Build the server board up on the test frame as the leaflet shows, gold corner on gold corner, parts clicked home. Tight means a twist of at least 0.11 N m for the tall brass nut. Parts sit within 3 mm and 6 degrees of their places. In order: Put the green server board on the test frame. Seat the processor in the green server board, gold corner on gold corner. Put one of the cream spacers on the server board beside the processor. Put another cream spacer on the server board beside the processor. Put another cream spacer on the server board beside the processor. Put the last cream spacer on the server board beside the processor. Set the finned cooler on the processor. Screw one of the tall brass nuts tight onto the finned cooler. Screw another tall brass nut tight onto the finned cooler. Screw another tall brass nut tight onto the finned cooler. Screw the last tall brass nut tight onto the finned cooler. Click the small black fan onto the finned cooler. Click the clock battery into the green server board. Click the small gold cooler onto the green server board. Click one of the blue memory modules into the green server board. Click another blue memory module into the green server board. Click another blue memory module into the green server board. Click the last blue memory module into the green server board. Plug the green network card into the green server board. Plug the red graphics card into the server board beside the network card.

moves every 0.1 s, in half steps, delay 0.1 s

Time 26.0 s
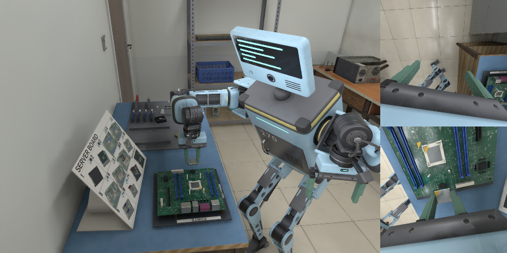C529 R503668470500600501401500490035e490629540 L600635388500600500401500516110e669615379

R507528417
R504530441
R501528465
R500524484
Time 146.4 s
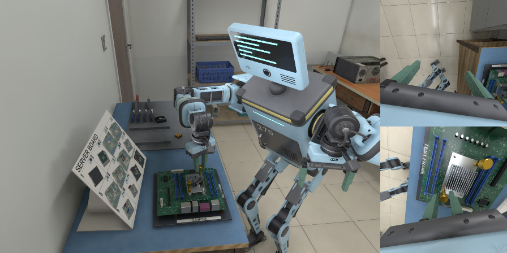C529 R511668464499600500433500426027e493622538 L599635399500600500401500516110e668614391

R500500500500390500500
R500500500500388500500
R500500500500390500500
R500500500500390500500
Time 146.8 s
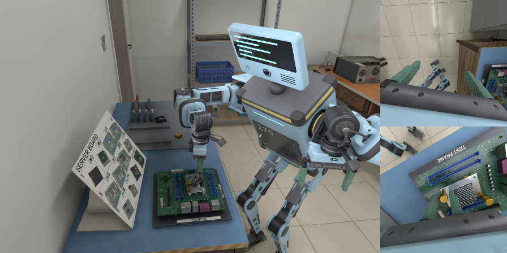C529 R511668464500600500510500400027e493623538 L599635399500600500401500516110e668614391

R500500500501390502500
R500500500501390502500e502496496
R500500500500388500500
R500500500500392500500
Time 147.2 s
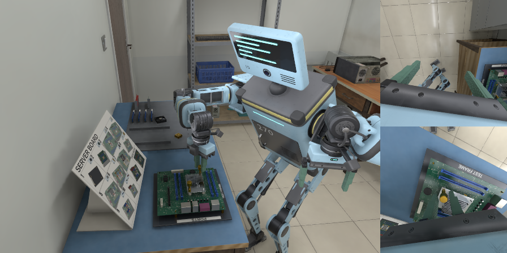C529 R511668464499600500580500440027e493624538 L599635399500600500401500516110e668614391

R500500500500398500500
R500500500500420500500
R500500500500458500500
hold
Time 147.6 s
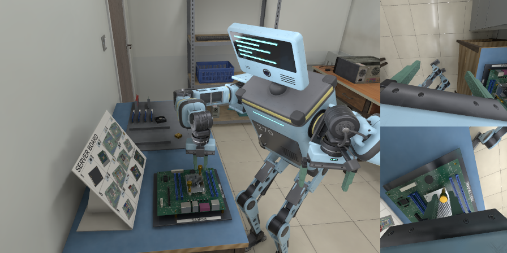C529 R511668464500600499600500502027e493624538 L599635399500600500401500516110e668614391

R500500500500498500500
hold
hold
R500500500500502500473
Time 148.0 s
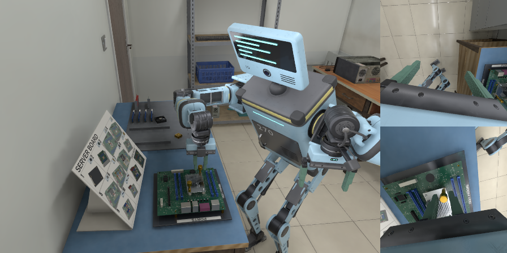C529 R511668464500600499600500504027e493624538 L599635399500600500401500516110e668614391

hold
hold
hold
R500500500500514500500
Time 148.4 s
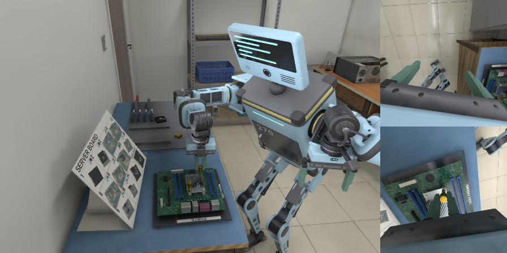C529 R511668464500600500600500504017e493624538 L599635399500600500401500516110e668614391

R500500500500550500500
R500500500500584500500
R500500500500600500500
R500500500500606500500e502490496
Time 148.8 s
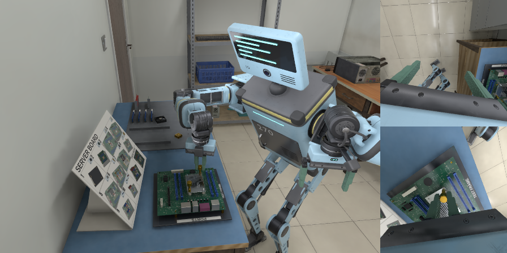C529 R511668464499600500592500460017e493624538 L599635399500600500401500516110e668614391

R500500500500610500500
R500500500500612500500
R500500500500610500500
R500500500500612500500
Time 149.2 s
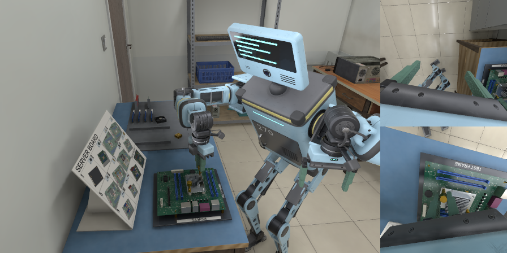C529 R511668464499600500533500405017e493623538 L599635399500600500401500516110e668614391

R500500500500610500500
R500500500500610500500
R500500500500610500500e500494503
R500500500500610500500
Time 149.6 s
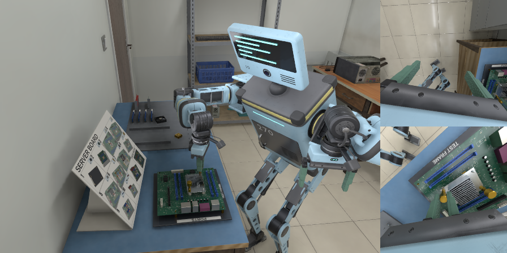C529 R511668464499600500452500412017e493622538 L599635399500600500401500516110e668614391

R500500500500610500500
R500500500498610501500
R500500500498612501500e500490503
R500500500498610501500
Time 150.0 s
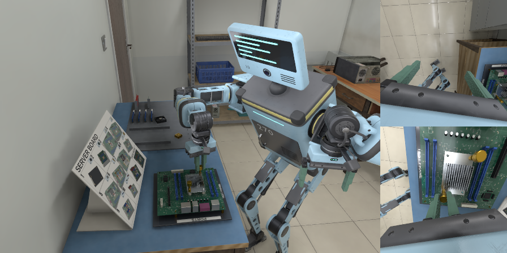C529 R511668464500600500403500477017e493621538 L599635399500600500401500516110e668614391

R500500500498610501500
R500500500500610500500
R500500500500610500500
R500500500498610501500
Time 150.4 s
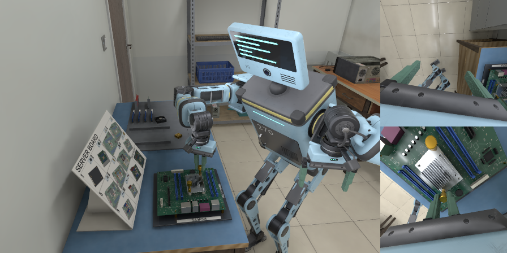C529 R511668464500600500417500556017e493620538 L599635399500600500401500516110e668614391

R500500500498610501500e500488503
R500500500500612500500
R500500500500610500500
R500500500500610500500
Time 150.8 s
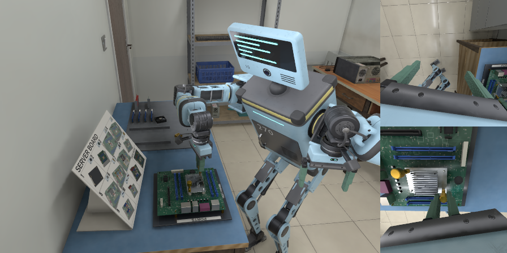C529 R511668464500600500487500599017e494619539 L599635399500600500401500516110e668614391

R500500500500610500500
R500500500500608500500
R500500500500602500500
R500500500500580500500
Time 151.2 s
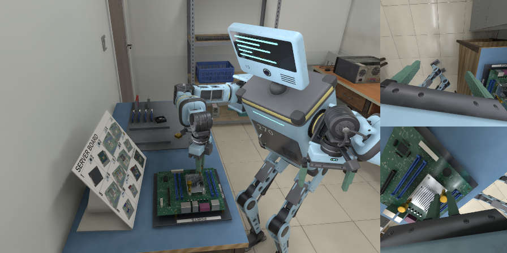C529 R511668464500600500563500578017e494618539 L599635399500600500401500516110e668614391

R500500500500542500500
hold
R500500500500502500500
hold
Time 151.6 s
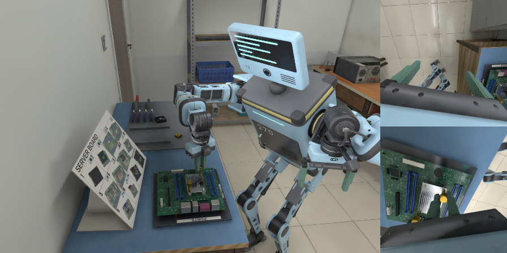C529 R511668464500600500582500558017e494617539 L599635399500600500401500516110e668614391

hold
R500500500500500500510
hold
hold
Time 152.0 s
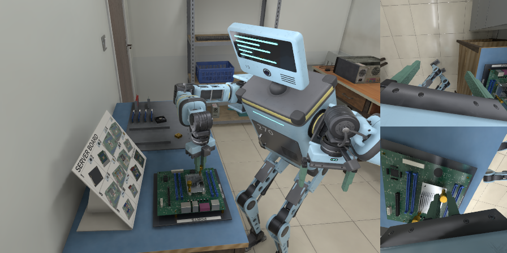C529 R511668464500600500582500557026e494617539 L599635399500600500401500516110e668614391

hold
R500500500500484500500
R500500500500448500500e500498500
R500500500500416500500
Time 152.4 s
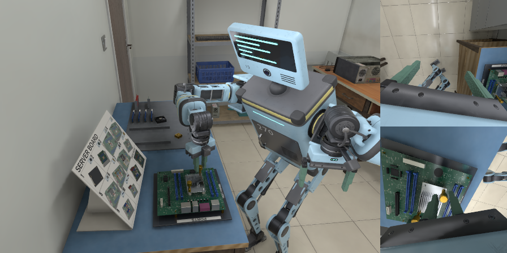C529 R511668464500600500576500565027e494617539 L599635399500600500401500516110e668614391

R500500500500400500500
R500500500500392500500
R500500500500390500500
R500500500500390500500
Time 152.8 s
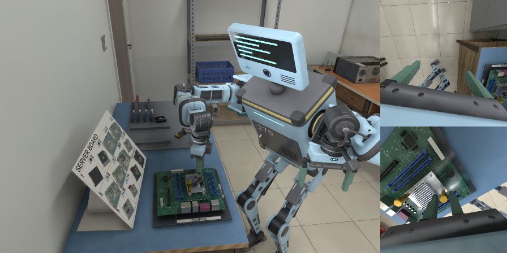C529 R511668464500600500510500600027e493619539 L599635399500600500401500516110e668614391

R500500500500390500500
R500500500500388500500e500500500
R500500500500388500500
R500500500500390500500
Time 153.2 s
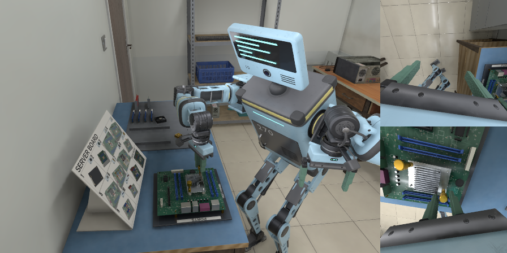C529 R511668464500600500441500581027e493620538 L599635399500600500401500516110e668614391

R500500500500390500500
R500500500500390500500
R500500500500388500500
R500500500500390500500
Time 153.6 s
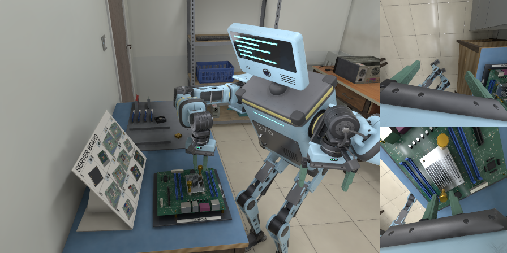C529 R511668464500600500400500500027e493622538 L599635399500600500401500516110e668614391

R502500499500390500500
R502500499500390500500e500498503
R500500500500390500500
R498500501500388500500
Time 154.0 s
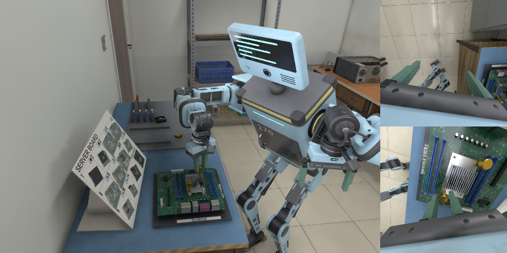C529 R511668464499600500433499426027e493622538 L599635399500600500401500516110e668614391

R500502500500390500500
R500500500500392500500
R500500500500390500500
R500500500501388502500
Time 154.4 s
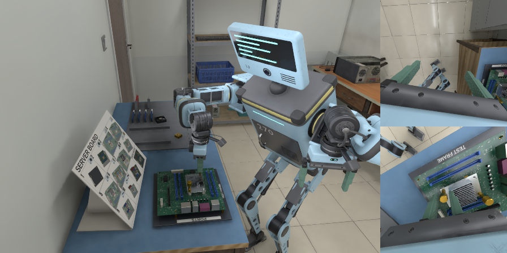C529 R511668464500600500509500400027e493623538 L599635399500600500401500516110e668614391

R500500500501390502500
R500500500502390499500
R500500500502390499500
R500500500500392500500
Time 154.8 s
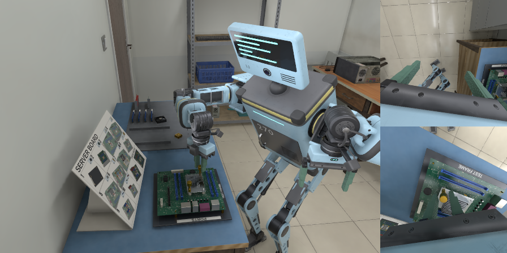C529 R511668464500600500580500440027e493624538 L599635399500600500401500516110e668614391

R500500500500398500500
R500500500500420500500
R500500500500456500500
hold
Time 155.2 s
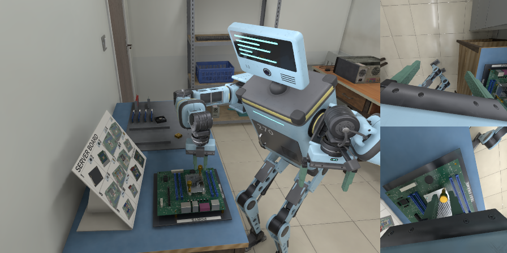C529 R511668464500600500600500503027e493625538 L599635399500600500401500516110e668614391

hold
R500500500500502500473
hold
hold
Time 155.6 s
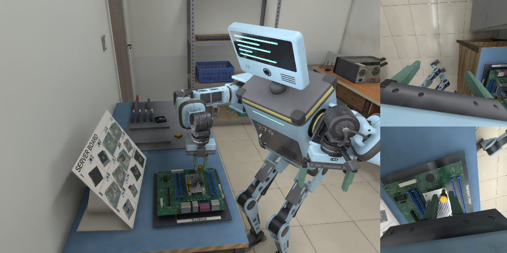C529 R511668464500600500600500504018e493625538 L599635399500600500401500516110e668614391

hold
R500500500500502500500
R500500500500532500500e500490500
R500500500500570500500
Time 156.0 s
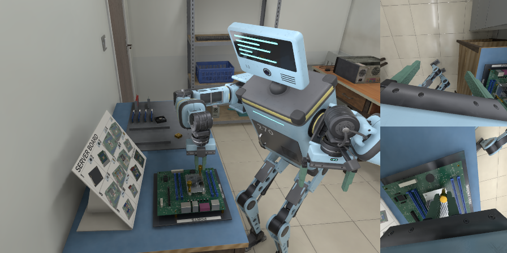C529 R511668464500600500600500501017e493624538 L599635399500600500401500516110e668614391

R500500500500596500500
R500500500500604500500
R500500500500608500500
R500500500500612500500
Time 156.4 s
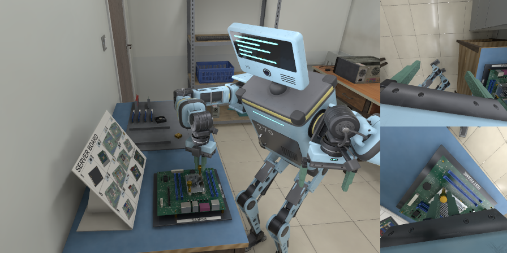C529 R511668464500600500576500435017e493624538 L599635399500600500401500516110e668614391

R500498500500612500500
R500498500500610500500
R500498500500610500500
R500498500500610500500e500490503
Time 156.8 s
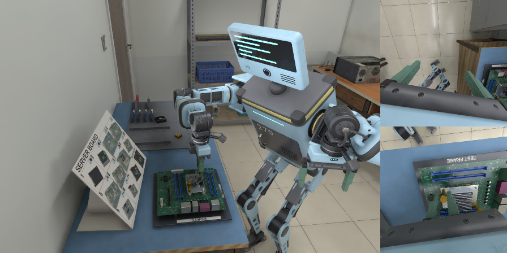C529 R511668464500600500503500400017e493623538 L599635399500600500401500516110e668614391

R500498500500612500500
R500498500500610500500
R500498500500612500500
R500498500500612500500
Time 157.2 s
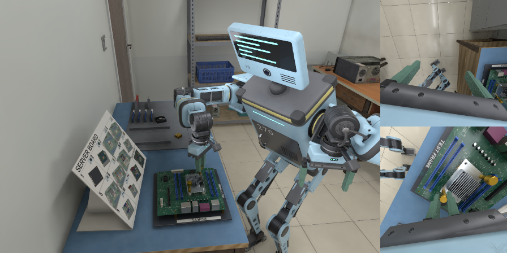C529 R511668464500600500428500431017e493622538 L599635399500600500401500516110e668614391

R500498500500610500500
R500498500500610500500
R500498500500612500500e500490503
R500498500500610500500
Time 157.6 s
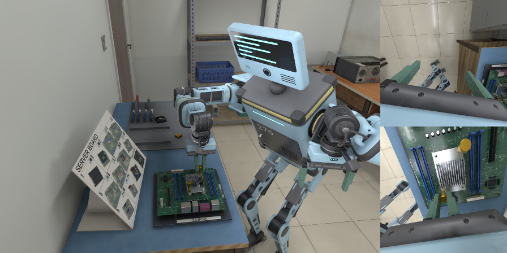C529 R511668464500600500400500507017e493621538 L599635399500600500401500516110e668614391

R500498500500610500500
R500498500500612500500
R500498500500612500500
R500498500500610500500
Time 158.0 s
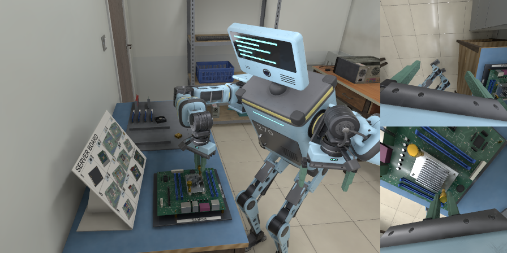C529 R511668464500600500439500579017e493620538 L599635399500600500401500516110e668614391

R500498500500610500500e501484502
R500498500500610500500
R500498500500610500500
R500498500500610500500
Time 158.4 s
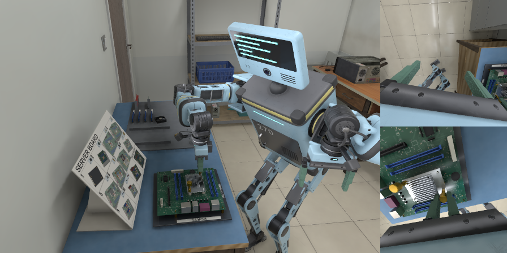C529 R511668464500600500517500599017e494618539 L599635399500600500401500516110e669614391

R500498500500606500500
R500498500500596500500
R500498500500564500500
R500498500500526500500
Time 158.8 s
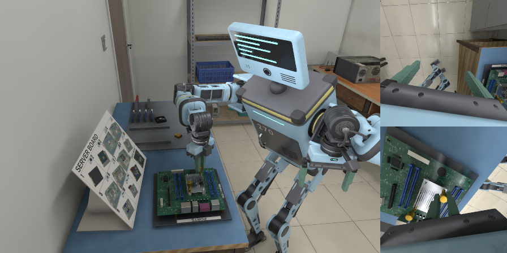C529 R511668464500600500579500561017e494617539 L599635399500600500401500516110e669614391

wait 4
R500496500
hold
hold
R500496500500500500510
hold
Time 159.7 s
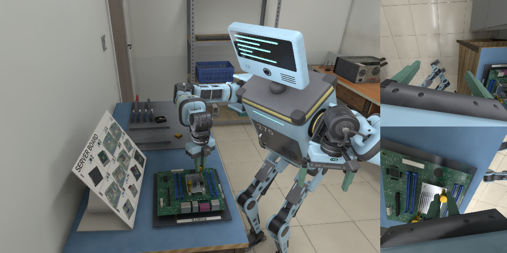C529 R511668464500600500582500557017e494617539 L599635399500600500401500516110e669614391

hold
hold
R500502500500490500500
R500502500500464500500
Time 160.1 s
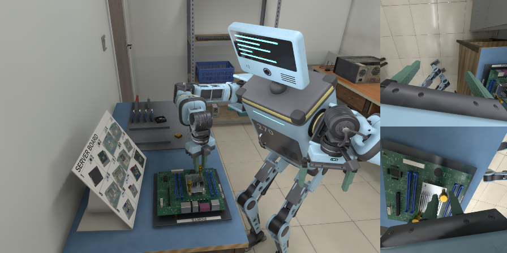C529 R511667464500600500581500558027e494617539 L599635399500600500401500516110e669614391

R500500500500436500500
R500500500500410500500
R500500500500394500500
R500500500500390500500
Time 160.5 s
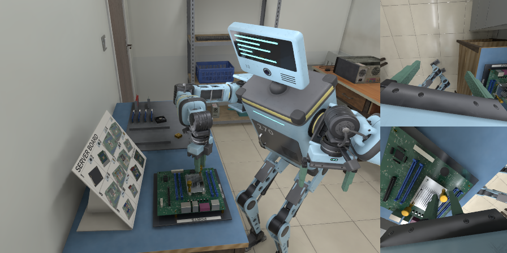C529 R511668464500600500540500592027e494619539 L599635399500600500401500516110e669614391

R500500500500390500500
R500500500500390500500
R500500500500390500500
R500500500500390500500e500498500
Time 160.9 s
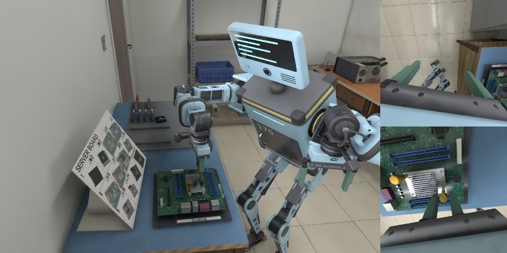C529 R511667464500600500459500591027e493620538 L599635399500600500401500516110e669614391

R500500500500388500500
R500500500498390501500
R500500500500390500500
R500500500500390500500
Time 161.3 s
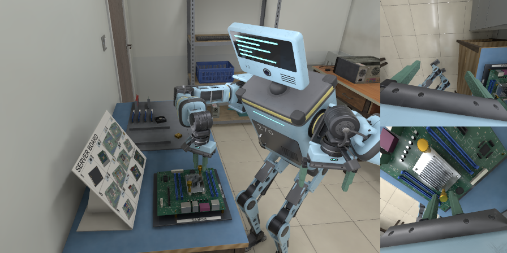C529 R511668464500600500405500531027e493621538 L599635399500600500401500516110e668614391

R502500499500390500500
R500500500500388500500
R500500500500388500500
R500500500500390500500
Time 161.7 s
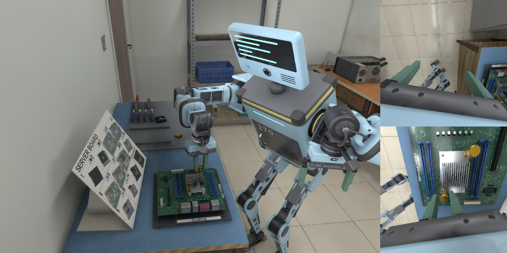C529 R511667464500600500409500459027e493622538 L599635399500600500401500516110e668614391

R500500500500390500500
R500500500500390500500
R500500500500390500500e500496500
R500500500500392500500
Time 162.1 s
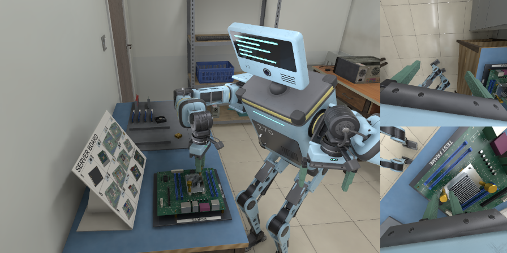C529 R511668464500600500479500402027e493623538 L599635399500600500401500516110e668614391

R500498500500390500500
R500500500500388500500
R500500500501396502500
R500500500501414502500
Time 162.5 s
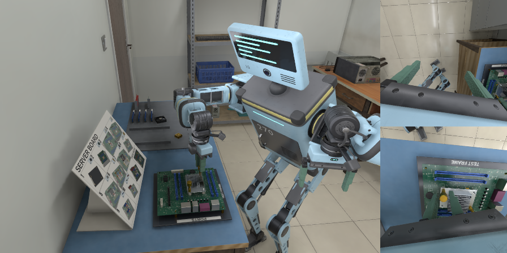C529 R511667464500600500558500418027e493624538 L599635399500600500401500516110e668614391

R500500500500440500500
R500500500500470500500
hold
hold
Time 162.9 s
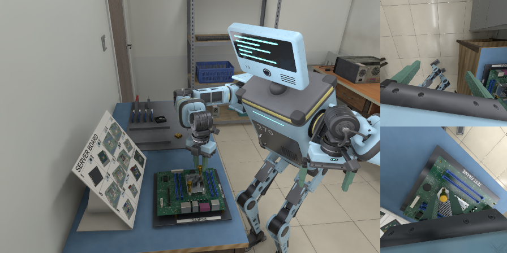C529 R511667464499600500584500445027e493624538 L599635399500600500401500516110e668614391

R500500500500500500500
hold
R500500500500500500473
hold
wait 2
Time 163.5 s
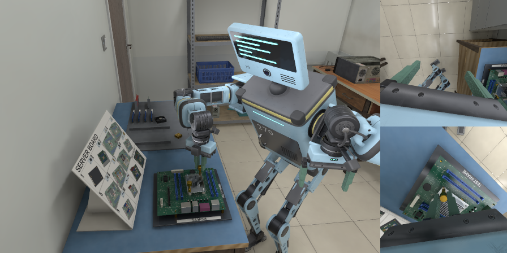C529 R511667464499600500584501445017e493624538 L599635399500600500401500516110e668614391

R500502500500516500500
R500502500500558500500
R500502500500594500500
R500500500500608500500e500492503
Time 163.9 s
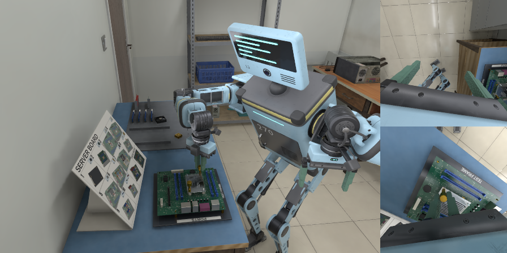C529 R511667464499600500564501423017e493624538 L599635399500600500401500516110e668614391

R500500500500610500500
R500500500500610500500
R500500500500610500500
R500500500498612501500
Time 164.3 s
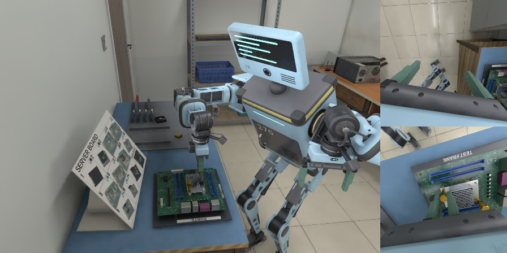C529 R511667464499600500487500401017e493623538 L599635399500600500401500516110e668614391

R500500500498612501500
R500500500500610500500
R500500500500610500500e500490503
R500500500498612501500
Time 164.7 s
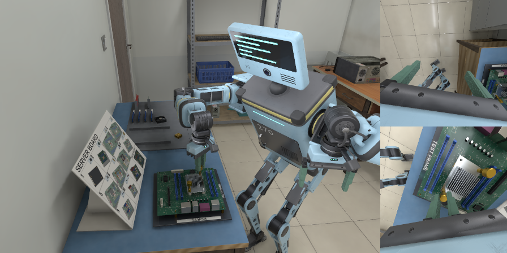C529 R511667464500600500418500443017e493622538 L599635399500600500401500516110e668614391

R500500500498612501500
R500500500498610501500
R500500500498610501500
R500500500498612501500
